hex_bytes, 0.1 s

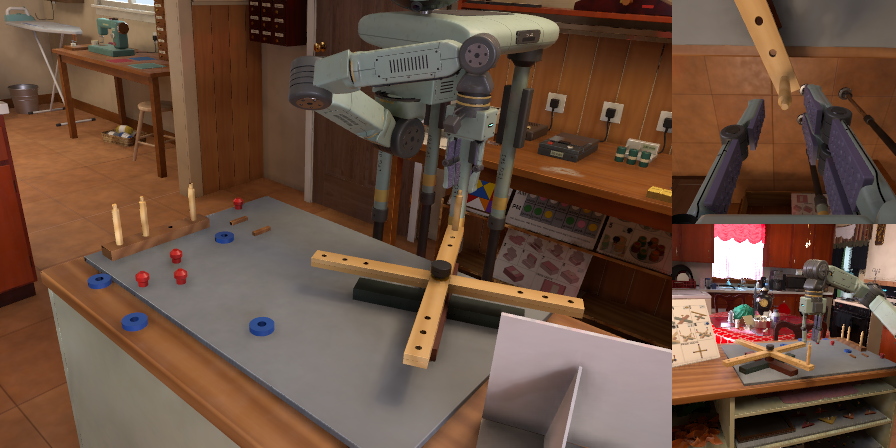R 267 366 1051, 0 100 0, -75 0 66, 34. Base. Camera 556, 2 41 91, 100 -4 0

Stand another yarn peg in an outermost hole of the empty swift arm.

8047F97BB800800800B6B800800800
